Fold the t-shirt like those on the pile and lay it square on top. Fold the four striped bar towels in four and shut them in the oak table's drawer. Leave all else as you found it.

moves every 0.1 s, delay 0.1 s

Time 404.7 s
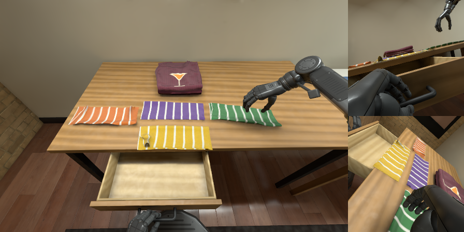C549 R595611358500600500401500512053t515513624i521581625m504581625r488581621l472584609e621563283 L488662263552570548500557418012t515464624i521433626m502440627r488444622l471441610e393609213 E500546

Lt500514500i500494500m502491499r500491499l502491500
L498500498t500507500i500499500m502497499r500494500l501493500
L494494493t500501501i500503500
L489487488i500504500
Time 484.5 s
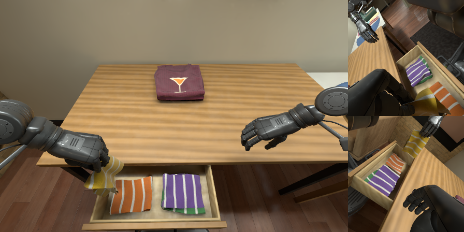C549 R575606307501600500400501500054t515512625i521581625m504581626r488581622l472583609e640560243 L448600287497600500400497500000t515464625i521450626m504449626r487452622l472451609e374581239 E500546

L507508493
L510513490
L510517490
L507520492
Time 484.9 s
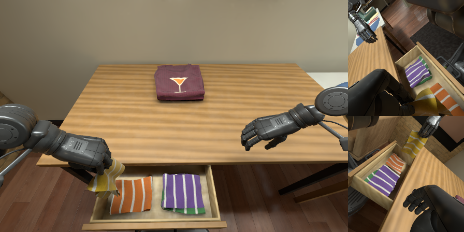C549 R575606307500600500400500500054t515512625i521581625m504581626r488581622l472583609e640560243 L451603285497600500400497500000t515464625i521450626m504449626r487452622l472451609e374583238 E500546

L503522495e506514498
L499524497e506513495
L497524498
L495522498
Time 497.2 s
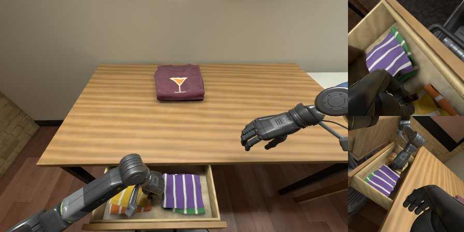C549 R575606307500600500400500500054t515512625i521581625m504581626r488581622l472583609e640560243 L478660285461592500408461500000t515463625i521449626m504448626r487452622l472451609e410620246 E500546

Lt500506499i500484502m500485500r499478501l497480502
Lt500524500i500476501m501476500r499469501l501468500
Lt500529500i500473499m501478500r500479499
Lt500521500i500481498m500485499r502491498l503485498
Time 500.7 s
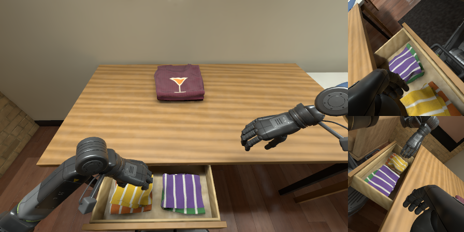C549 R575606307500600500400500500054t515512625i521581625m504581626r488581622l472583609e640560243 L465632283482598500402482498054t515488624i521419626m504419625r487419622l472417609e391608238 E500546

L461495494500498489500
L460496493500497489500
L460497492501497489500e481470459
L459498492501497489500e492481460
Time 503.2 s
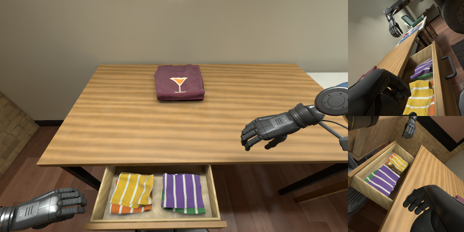C549 R576606308500600500400500500054t515512625i521581625m504581626r488581622l472583609e640560243 L429631262537591518417542463028t515476625i521435626m504432625r488434622l472433609e410597172 E500546

L508507482504488492500t500495500i500506500r500506500l500505500
L508507482504489492500t500495500i500506500m500505500r500506500l500505500
L509507481504489492500t500495500i500506500m500505500r500506500l500505500
L510507481505488493500t500495500i500506500m500505500r500506500l500505500
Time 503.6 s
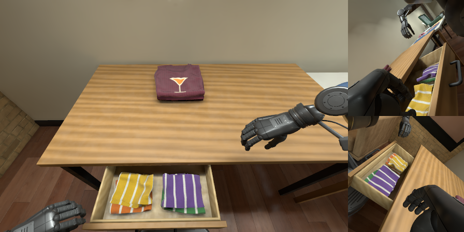C549 R575606308501600500400501500054t515512625i521581625m504581626r488581622l472583609e640560243 L432633256544585530429553453016t515470625i521442626m504438625r488441622l472439609e426597163 E500546

L511508481506488493500t500495500i500507500m500505500r500506500l500505500e542501489
L511509481506488493500t500495500i500506499m500505500r500506500l500505500e541501493
L512510482506488493500t500495500m500505500l500505500
L513511482506489493500t500495500m500505500e532494494
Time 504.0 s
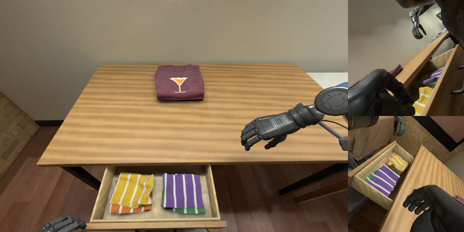C549 R575606308500600500400500500054t515512625i521581625m504581626r488581622l472583609e640560243 L436636250545577544444563447003t515464625i521449625m504444625r487448622l472446609e444595159 E500546

L514512485506489494500t500494500m500505500e523490493
L513512487506489494500t499494500m500504500e517489494
L513513490507489495500t500495499i500502500m500501500e515492496
L513515492507490495500t501487495i499508498m500503499e511496499
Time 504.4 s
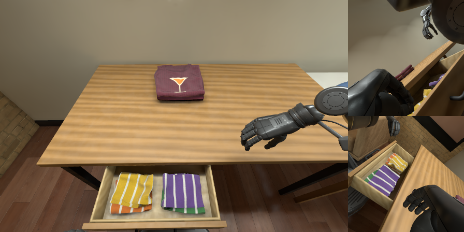C549 R575606308500600500400500500054t515512625i521581625m504581626r488581622l472583609e640560244 L441640245543569558458572445000t515459625i521448626m504449625r488449622l472447609e454591156 E500546

L513520495506491496500t503478490i499513495m500506497e508501501
L512523497506491496500t502485494i499509496m500504498e505504503
L513528498506491496500t501496499i499504498m500501500e501508505
L513532498506492496500t501499499i499502499m501500500e496511506
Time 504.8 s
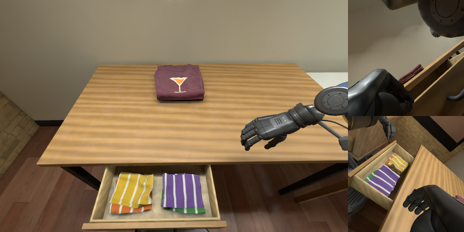C549 R575606308500600500400500500054t515512625i521581625m504581626r488581622l472583609e640560244 L446648245539561569470579447000t514456624i521448626m504450625r488449622l472447609e457591157 E500546

L512534498505493497500e493514507
L511532498505494498500e494514508
L508525498503496499500t500497499e495512508
L506518499502497500500e496509506
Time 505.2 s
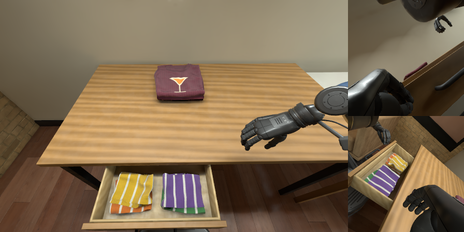C549 R575606308500600500400500500054t515512625i521581625m504581626r488581622l472583609e640560244 L450660244535554576477584450000t515458623i521448626m504450625r488449622l472447609e455596160 E500546

L503510499
L502505499
L501501499500500500500
hold
L500501499
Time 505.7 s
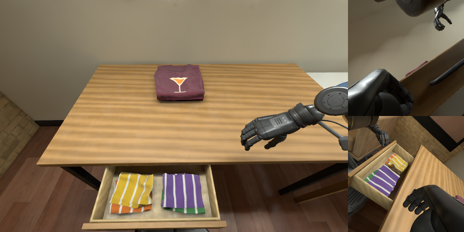C549 R575606308500600500400500500054t515512625i521581625m504581626r488581622l472583609e640560244 L450662244533554577478584451000t514458624i521448626m504450625r488449622l472447609e455597160 E500546

L500501500
L500501504e493501500
L501501508e490502501
L500502511e489504502
L500502513e489505503
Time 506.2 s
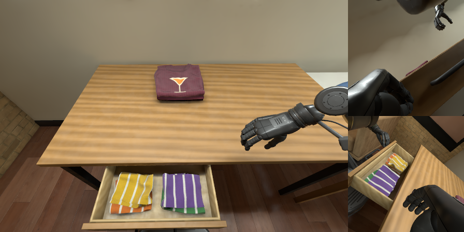C549 R575606308500600500400500500054t515512625i521581625m504581626r488581622l472583609e640560244 L450662247533554577478584451000t514458624i521448626m504450625r488449622l472447609e452598160 E500546

L501502515e489506504
L501501515e489505504
L500502517e488507505
L500503521e487510507
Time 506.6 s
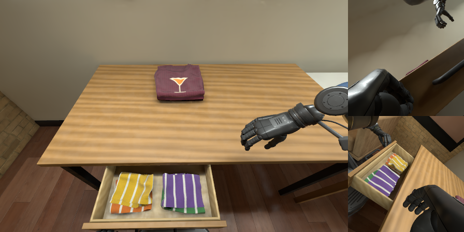C549 R575606308500600500400500500054t515512625i521581625m504581626r488581622l472583609e640561244 L450662252533554577478584451000t514458624i521448626m505451624r489455619l473449609e448599162 E500546

L500503523e486510508
L500503522e486509508
L500503521e485510509
L501503521e485510509
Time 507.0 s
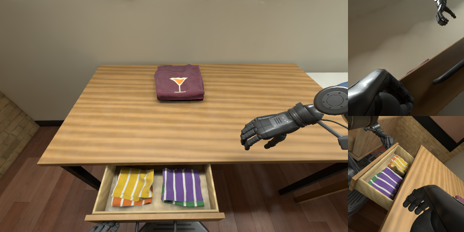C549 R575606308500600500400500500054t515512625i521581625m504581626r488581622l472583609e640561245 L450662258533554578478584451000t514458624i521448626m505451624r489455619l473449609e444601163 E500546

L501503521e485511510
L501504521i500503499e484511511
L501504521e484511512
L501504521e484511512
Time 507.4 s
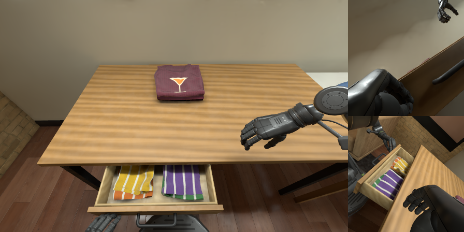C549 R575606308500600500400500500054t515512625i521581625m504581626r488581622l472583609e640561245 L450662264533554578478584451000t515458624i521449626m505451624r489455619l473449609e440603165 E500546

L501504521r499494503e485512513
L501503521e485511513
L501503521e484511514
L501503522e484512515
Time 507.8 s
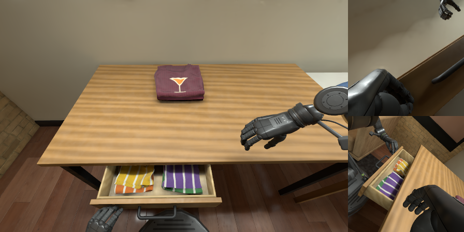C549 R575606308500600500400500500054t515512625i521581625m504581626r488581622l472583609e640561244 L450663270533554578478584451000t515458624i522449626m505451624r489455619l473449609e436605168 E500546

L501503521e484512515
L501503521e485511515
L501503521e485511516
L501504521e487512517
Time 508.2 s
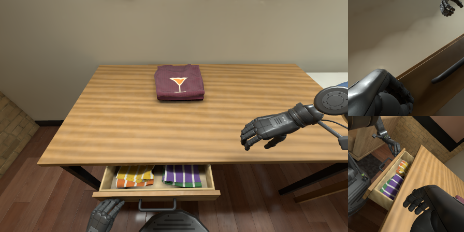C549 R575606308500600500400500500054t515512625i521581625m504581626r488581622l472583609e640560244 L450663276533554578478584451000t515458624i522449626m505451624r489455619l473449609e432608171 E500546

L501504521
L501504521
L501503521
L501503521
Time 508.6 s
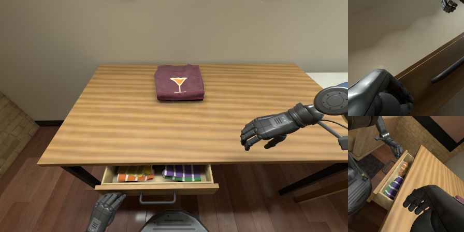C549 R575606308500600500400500500054t515512625i521581625m504581626r488581622l472583609e640561244 L450663283533553578478584451000t515458624i522449626m505451624r489455619l473449609e431611175 E500546

L501503521i499503499
L501504521
L501504521
L501503520
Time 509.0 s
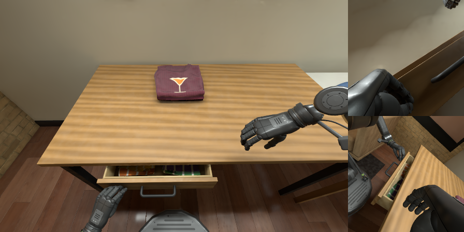C549 R575606308500600500400500500054t515512625i521581625m504581626r488581622l472583609e640561244 L450664289533554578478584451000t515458624i521449626m505451624r489455619l473449609e429614179 E500546

L501503519
L501503516
L501503513
L501503510
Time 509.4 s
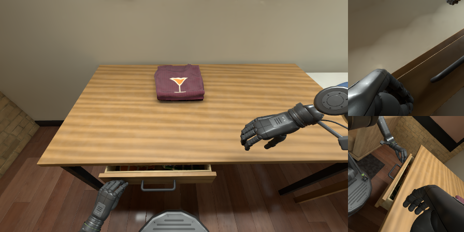C549 R575606308500600500400500500054t515512625i521581625m504581626r488581622l472583609e640560244 L450664293533554578478584451000t515458624i521449626m505451624r489455619l473449609e429615182 E500546

L501503508
hold
hold
L501503507
L501503509
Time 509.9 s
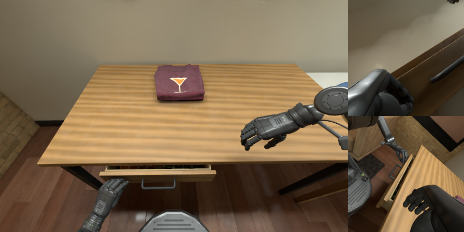C549 R575606308500600500400500500054t515512625i521581625m504581626r488581622l472583609e640561244 L450664294533554578478584451000t515458624i521449626m505451624r489455619l473449609e429616182 E500546

L501503511
L501503512i500503499
L501503513
L501503514
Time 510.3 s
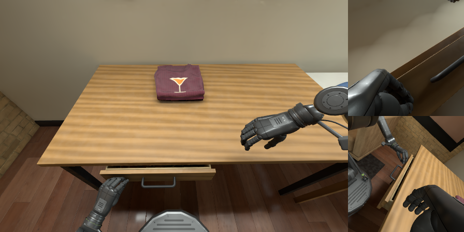C549 R575606308500600500400500500054t515512625i521581625m504581626r488581622l472583609e640561244 L450664297533554578478584451000t515458624i521449626m505451624r489455619l473449609e428617184 E500546

L501503514
L502503513
L502503513
L501503513
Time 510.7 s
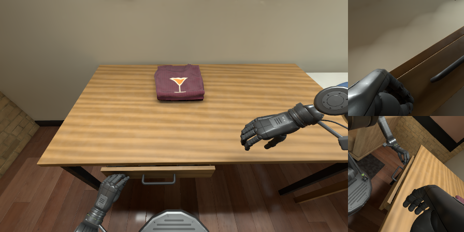C549 R575606308500600500400500500054t515512625i521581625m504581626r488581622l472583609e640560244 L450664300532554578478584451000t515458624i521449626m505451624r489455619l473449609e428618186 E500546

L501503514
L501503513
L502503513
L502502512
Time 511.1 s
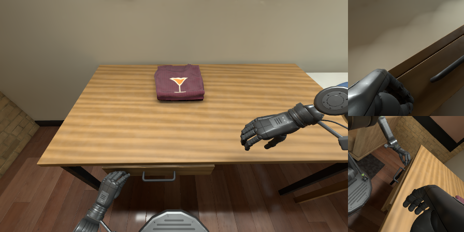C549 R575606308500600500400500500054t515512625i521581625m504581626r488581622l472583609e640560244 L450664303533554578478584451000t515458624i521449626m505451624r489455619l473449609e427619189 E500546

L502502510
L502502508
hold
hold
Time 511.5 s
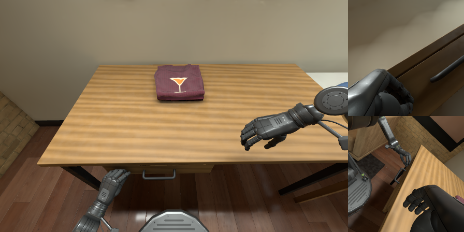C549 R575606308500600500400500500054t515512625i521581625m504581626r488581622l472583609e640560244 L450664305532554578478584451000t515458624i521449626m505452624r489456619l473449609e427620190 E500546

L501502507
L501503509
L501503510
L501503510m499498501
L501503510
L501503510
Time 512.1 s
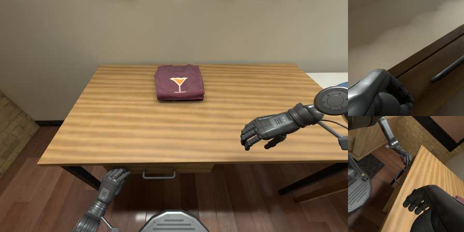C549 R575606308500600500400500500054t515512625i521581625m504581626r488581622l472583609e640561245 L450664305532553578478585451000t515459624i521449626m504453623r489457618l473450608e427620190 E500546

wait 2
L501503503t500500499i499500500m499494502r499493503l498495502
L500502494t500513501i501488501m499483503r498482505l498485503
L500501483t500528501i502473501m499473503r498467504l498474502
L500498473t500531501i500471501m499471502r498468503l499474501
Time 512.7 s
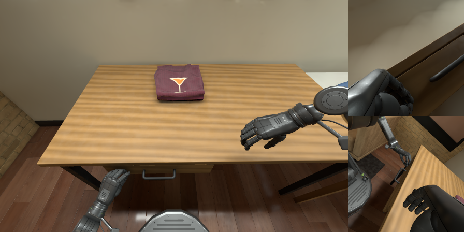C549 R575606308500600500400500500054t515512625i521581625m504581626r488581622l472583609e640560244 L450664303532554578478584451006t515465624i521444626m503444625r488449621l472443610e427619187 E500546

L499496467i499482499m501482499r499474500l500477499
L497496465t500510499i499489498m501487499r501488499l501486498
L494494467499502500500t501502499r501493499
L492492469498503501500
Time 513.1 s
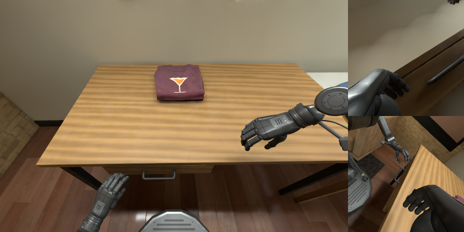C549 R575606308500600500400500500054t515512625i521581625m504581626r488581622l472583609e640560243 L449663290533554577478584451058t514491624i521418626m504418625r487417622l472415610e427612178 E500546

L489490471497503501500i500499500
L487489471496503502500e486478483
L487488475496504502500
L488488478497504502500
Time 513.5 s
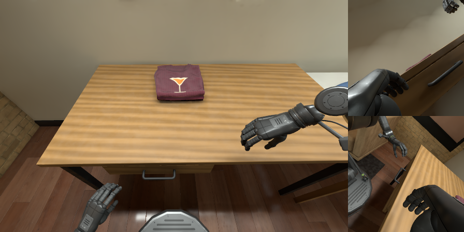C549 R575606308500600500400500500054t515512625i521581625m504581626r488581622l472583609e640560243 L444658278535558573474581448060t515490624i521416625m504415625r487415622l472413609e421602170 E500546

L490490484497503501500
L493493488498502501500
L497497493
hold
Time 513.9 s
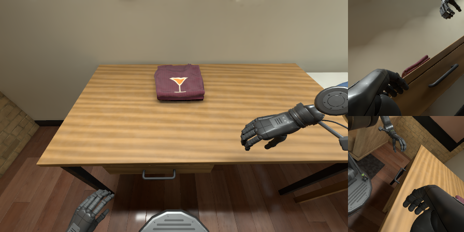C549 R575605308500600500400500500054t515512625i521581625m504581626r488581622l472583609e640560243 L441654272537562569471579446060t515490624i521416625m504415625r487415622l472413609e417596167 E500546

hold
hold
hold
hold
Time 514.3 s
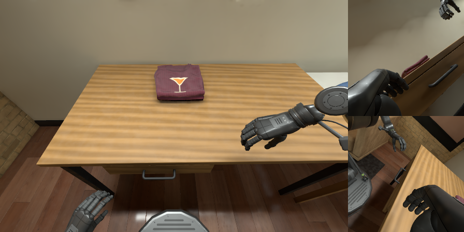C549 R575605308500600500400500500054t515512625i521581625m504581626r488581622l472583609e640560243 L441654272537562569470579446060t515490624i521416625m504415625r487415622l472413609e417596167 E500546

hold
hold
hold
hold
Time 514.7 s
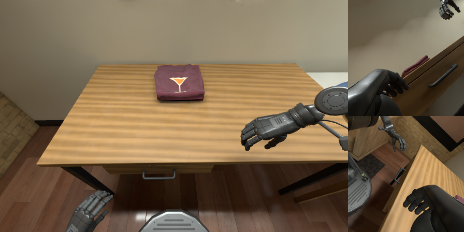C549 R575605308500600500400500500054t515512625i521581625m504581626r488581622l472583609e640560243 L441654272537562569470579446060t515490624i521416625m504415625r487415622l472413609e417596167 E500546

done
